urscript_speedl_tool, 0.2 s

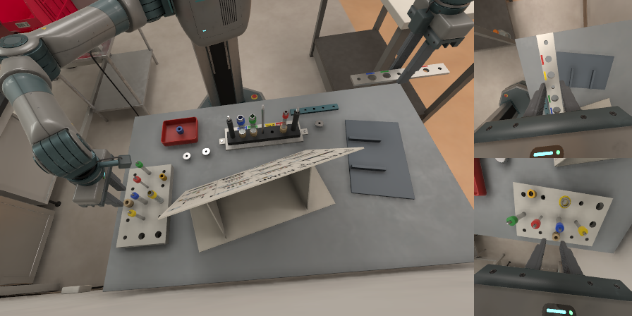R -405 572 193, -19 98 0, 7 1 -100, 36. L 390 453 470, 0 100 1, 7 1 -100, 36. Camera 659, -9 88 46, 99 10 0

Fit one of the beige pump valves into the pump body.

speedl(in_tool([0.008, 0.008, 0.040, 0.00, 0.00, 0.00]), a=5) # right
rq_move(183) # right
speedl(in_tool([0.000, 0.000, 0.000, 0.00, 0.00, 0.00]), a=5) # left
rq_move(255) # left
